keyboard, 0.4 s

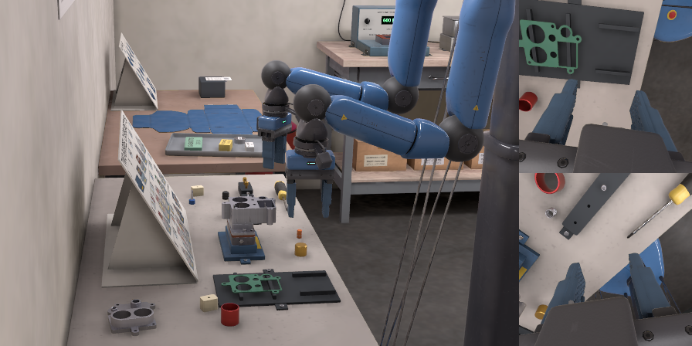R 50 596 2027, 0 100 -1, 49 1 87, 50. L 111 568 1579, 0 100 0, 100 0 5, 60. Base. Camera 746, 1 30 96, 100 -2 0

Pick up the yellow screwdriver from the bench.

R> d21 f39 w85 e38
